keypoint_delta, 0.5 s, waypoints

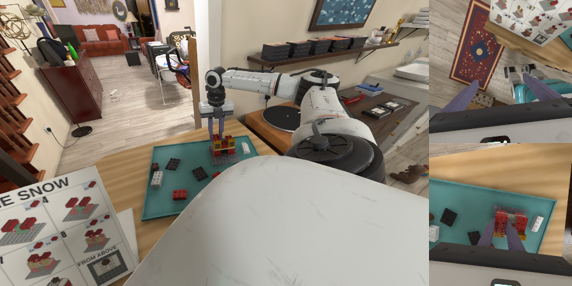R 6 434 554, 0 100 0, 98 0 21, 30. L -301 151 -210, 0 100 0, 50 0 87, 128. Base. Head -60 40. Camera 534, 0 65 76, 100 0 0

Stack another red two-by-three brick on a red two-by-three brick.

R500502500485500498514500504 L500500499 B500500500 E500500
